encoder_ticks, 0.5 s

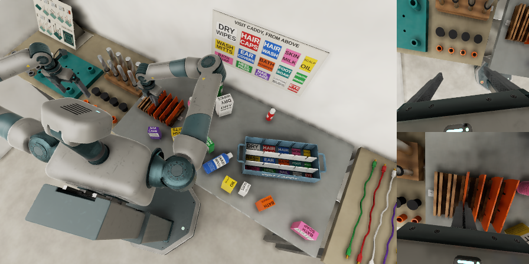R joints 95 6 -108 101 -88 71 112, 514 70 854, 0 0 -100, -31 -95 0, 3. L joints 139 80 -130 131 -79 92 -132, 401 432 1004, 0 0 -100, 0 -100 0, 128. Torso joints 675. Base. Camera -82 -362 1890, 41 13 -90, 24 -97 -3
3131,2120,817,3199,1043,2860,3322,3,3635,2963,564,3541,1149,3091,548,128,675,0,0,2048

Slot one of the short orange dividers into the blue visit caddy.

3227,2174,893,3254,1143,2933,3299,0,3635,2963,564,3541,1149,3091,548,128,675,0,0,2048
